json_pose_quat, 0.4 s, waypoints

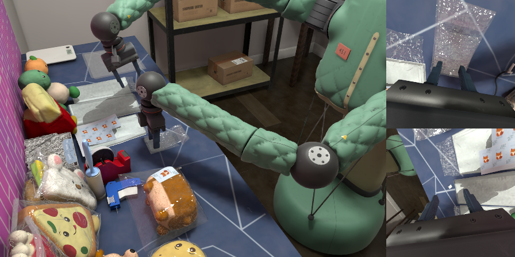R 878 -307 896, -27 2 -96, 96 -5 -27, 60. L 879 -107 767, 3 0 -100, 6 100 0, 40. Camera 1140 713 1488, -35 -70 -62, -90 45 0
{"right": {"position": [0.878, -0.307, 0.896], "rotation": [0.101, -0.718, -0.683, 0.094], "gripper": 0.060}, "left": {"position": [0.879, -0.107, 0.767], "rotation": [0.017, 0.028, 0.999, 0.000], "gripper": 0.040}}

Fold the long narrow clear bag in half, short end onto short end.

{"right": {"position": [0.878, -0.308, 0.896]}, "left": {"position": [0.858, -0.071, 0.830], "rotation": [0.042, 0.000, 0.999, -0.015], "gripper": 0.059}}
